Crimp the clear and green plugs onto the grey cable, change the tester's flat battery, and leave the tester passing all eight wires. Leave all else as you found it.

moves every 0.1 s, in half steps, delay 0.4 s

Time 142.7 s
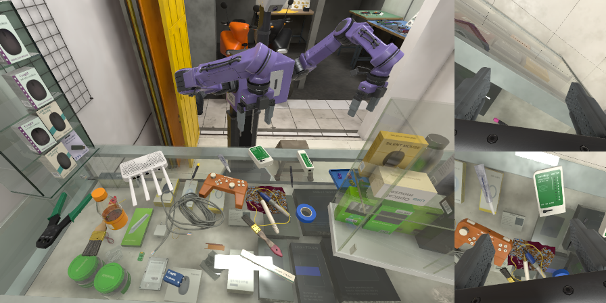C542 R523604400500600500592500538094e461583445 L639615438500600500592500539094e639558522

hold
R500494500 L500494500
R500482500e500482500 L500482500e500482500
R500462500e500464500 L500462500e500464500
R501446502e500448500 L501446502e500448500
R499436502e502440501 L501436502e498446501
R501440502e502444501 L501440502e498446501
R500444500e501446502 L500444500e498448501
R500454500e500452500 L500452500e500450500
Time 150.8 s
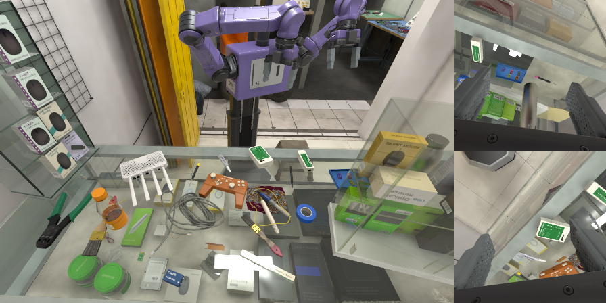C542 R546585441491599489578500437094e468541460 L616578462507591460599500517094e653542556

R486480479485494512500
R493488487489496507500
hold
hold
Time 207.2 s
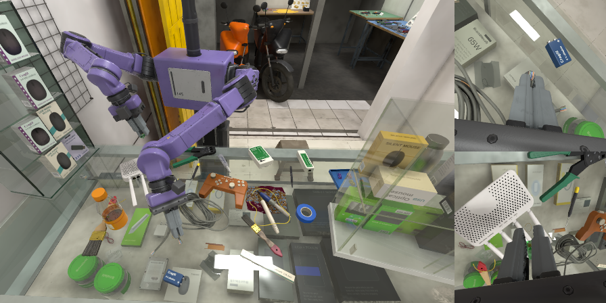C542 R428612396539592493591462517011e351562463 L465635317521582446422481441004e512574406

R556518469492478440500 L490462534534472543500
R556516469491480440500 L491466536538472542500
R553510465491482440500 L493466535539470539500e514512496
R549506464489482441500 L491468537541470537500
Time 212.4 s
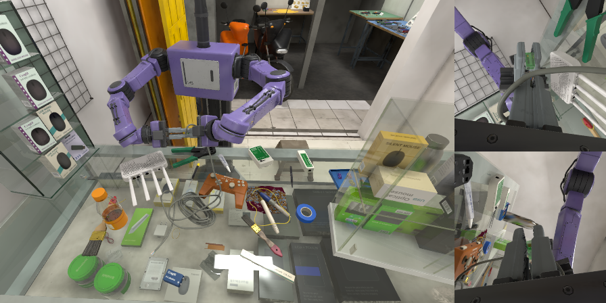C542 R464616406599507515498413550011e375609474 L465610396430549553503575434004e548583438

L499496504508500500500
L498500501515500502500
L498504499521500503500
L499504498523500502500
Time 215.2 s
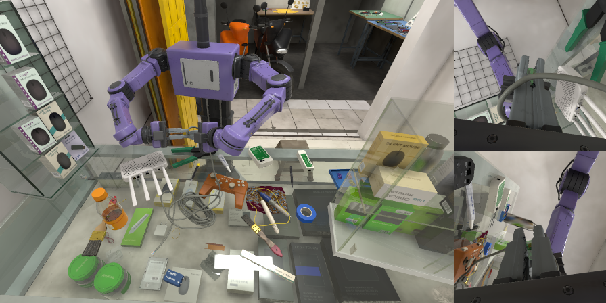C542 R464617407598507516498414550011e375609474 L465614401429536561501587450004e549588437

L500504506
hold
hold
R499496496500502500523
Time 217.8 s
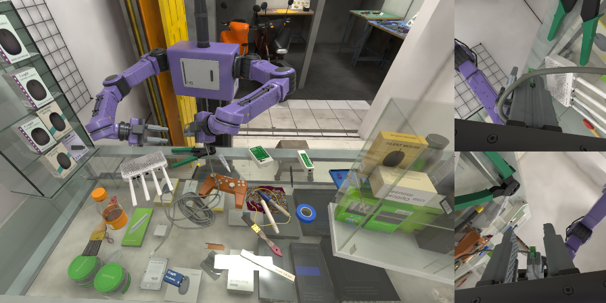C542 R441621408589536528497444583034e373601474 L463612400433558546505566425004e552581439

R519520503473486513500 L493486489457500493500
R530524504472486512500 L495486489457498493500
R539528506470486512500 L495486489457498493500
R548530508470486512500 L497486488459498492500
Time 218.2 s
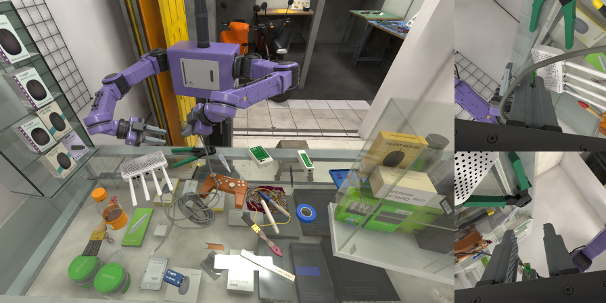C542 R439624408582550528492462592034e373599474 L461610398436571530508545411004e555576441

R552532509469484514500e509508496 L496484486459498492500e514484513
R556532508469484514500 L497484488458496490500
R553532507469486514500 L499486488460496490500
R536520505478490510500 L499486488461494492500
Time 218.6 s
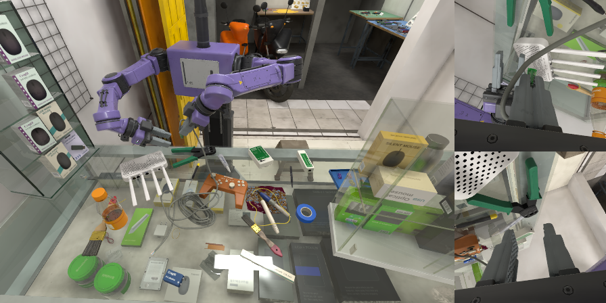C542 R444629409574563524485480597034e374599474 L460608395440580507510516402004e558570445

L501486487463494491500
L501486489463494491500
L501484489464494491500
R500500500 L503484489464492491500
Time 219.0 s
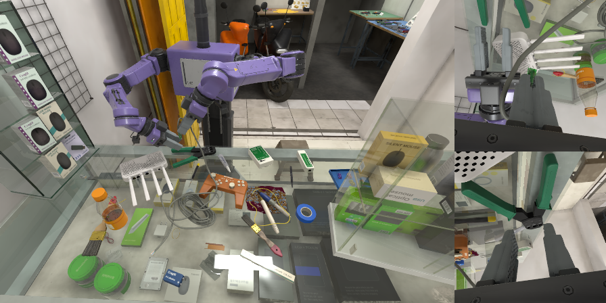C542 R453634410567572519477495597034e375600473 L460606393444582487512493401004e560568447

L505484488464490491500e505484511
L508486490466490490500
R500500500 L508486490466490490500
L510484489464488491500
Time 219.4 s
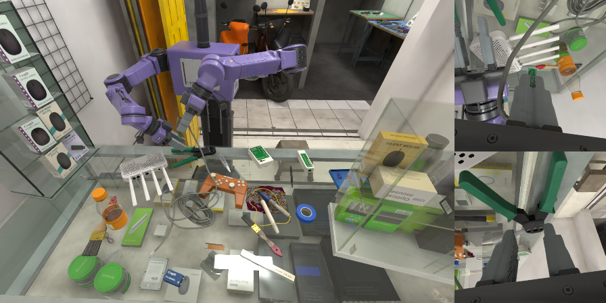C542 R455635410565574517475500597034e376600472 L460603390450579464515467407004e561562450

L511484489462486489500
L514484490462484489500
L514486492462482489500
L515488496464480491500
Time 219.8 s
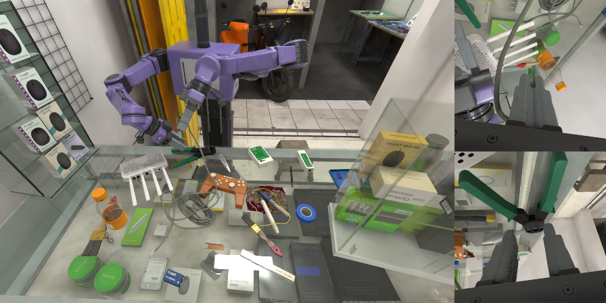C542 R455635410565574517475500597034e376600472 L461600389457573447518449416004e562560451

L518490497467478494500
L518492499472478495500
L519494501474476496500e481488497
L520496505479476499500
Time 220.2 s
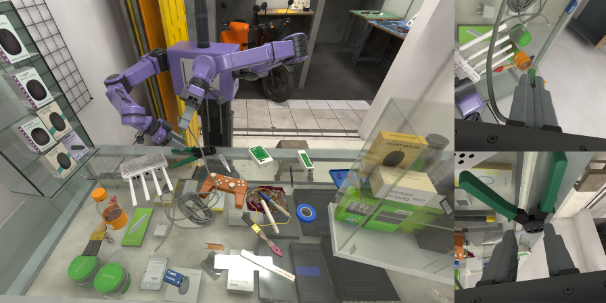C542 R455635410565574517475499597034e376600472 L464598387469559426521428434004e560555454

L521500509482474501500
L521502511485474504500
L522506513487472506500
L525510516490470509500
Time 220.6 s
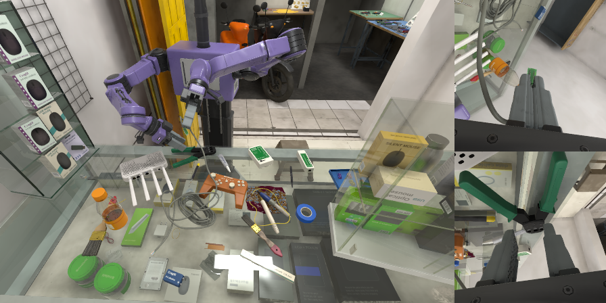C542 R455635410565574517475499597034e376600472 L467596386480547414526418449004e557553454

L528512520492466510500
L529518523493464512500
L527520524496464516500e458484499
L525522524499466519500e463488500
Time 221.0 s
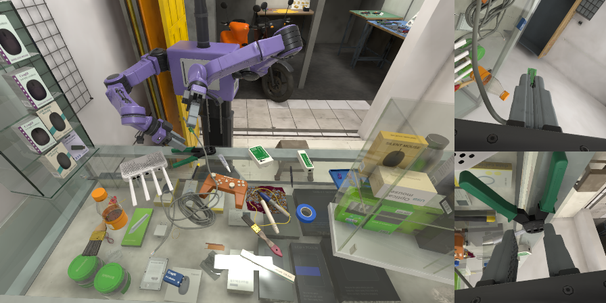C542 R455635410565574517475499597034e376600472 L471596388494537407535414463004e553550453

L521524525499468521500e467490500
L517528526502470522500
L513530527505472526500
L510530528506476530500
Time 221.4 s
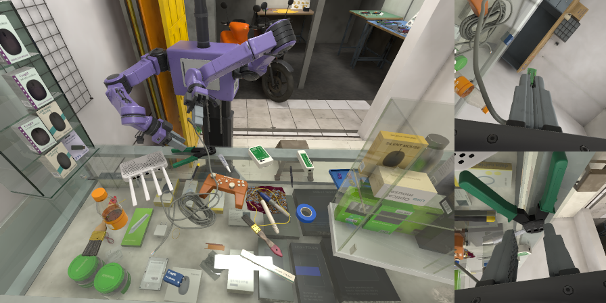C542 R455635410565574517475499597034e376600472 L476599392511533406548416476004e546547454

L508532529508478531500
L506536530508480531500
L506536530509480533500e499502496
L504536530509480533500
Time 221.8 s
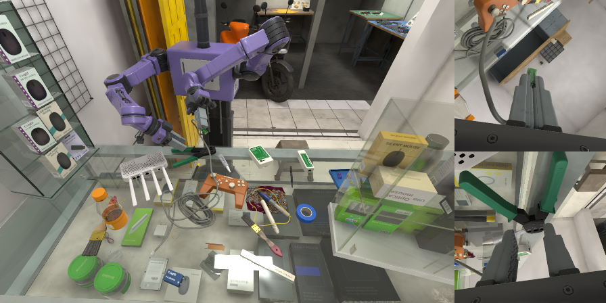C542 R455635410565574517475499597034e376600472 L479604396524536410563423486004e540545454

R504502501 L502536531509480535500
R525512508 L502536531509480535500
R547520513 L501534529509482533500
R542518512 L503524520506486521500
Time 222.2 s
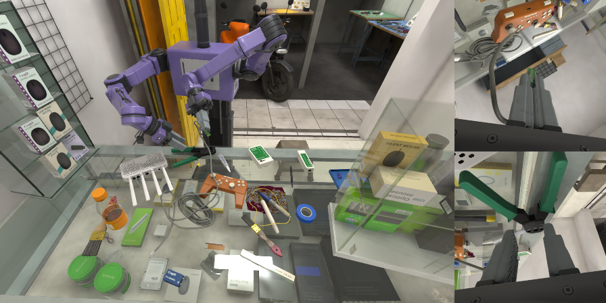C542 R455635410565574517475500597034e376600472 L480611402528546416580440493004e538544454

R524508506
hold
hold
hold
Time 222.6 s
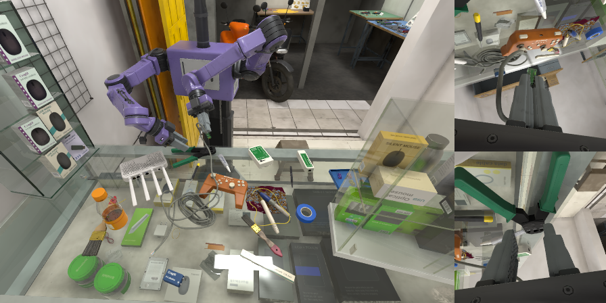C542 R459637411565574517475499597034e377600472 L480617407527555421590456500004e539544454

hold
hold
hold
hold
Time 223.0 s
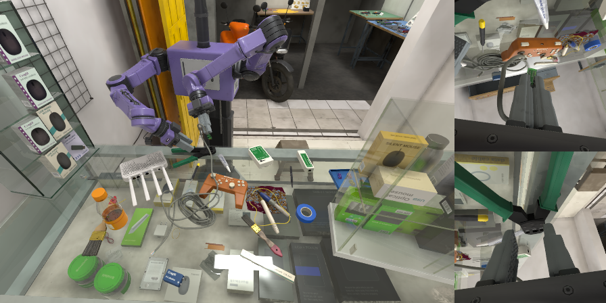C542 R462638412565574517475499597034e378601471 L481618408527557423592460502004e538544454

L500498500
hold
hold
hold
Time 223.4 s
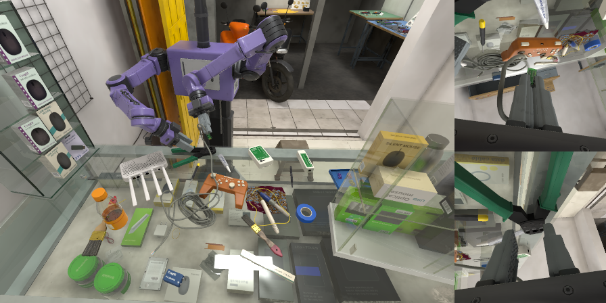C542 R462638412565574517475499597034e378601471 L481618408527557423592460502004e538544454

R527510507e512512497 L501512510504494514500e511510495
R551520513 L501526520507486525500e515512494
R560530515 L501536529509482533500e517512493
R551528511 L504536530509480533500e515510494
R529532509 L502536531509480535500
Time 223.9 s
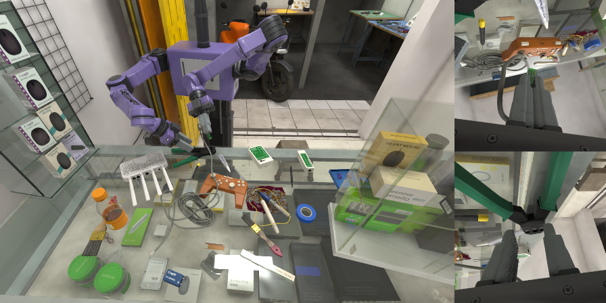C542 R462638412565574517475499597034e378601471 L481618408527557423592460502004e539544454

R514530505 L500536531509480535500
R502522501 L497538530508482531500
R500510500 L498540525507484527500
L500542516506488521500
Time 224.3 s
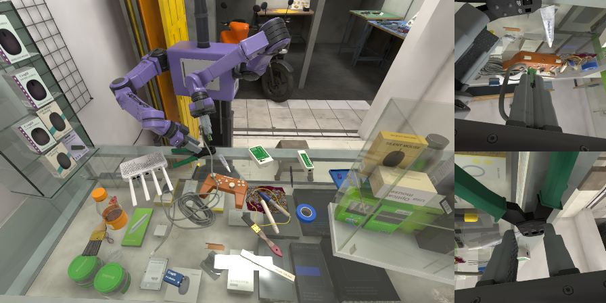C542 R470642414565574517475499597034e382604470 L481623412524565428597476510004e541546453

L501542510506492513500e502520485
L501544504e495522481
L501544502501498502500e489522480
L499532498e490514486
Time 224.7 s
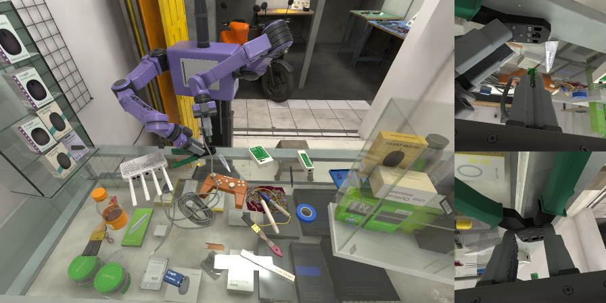C542 R472645414566574517475500597034e383605470 L481631418518573434598496522004e544549452

Le495506495
hold
hold
hold
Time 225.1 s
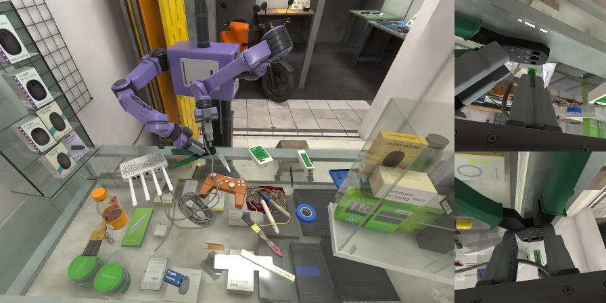C542 R472645414566574517475500597034e383605470 L481638419516575436597500524004e543552449

hold
hold
hold
L499500496
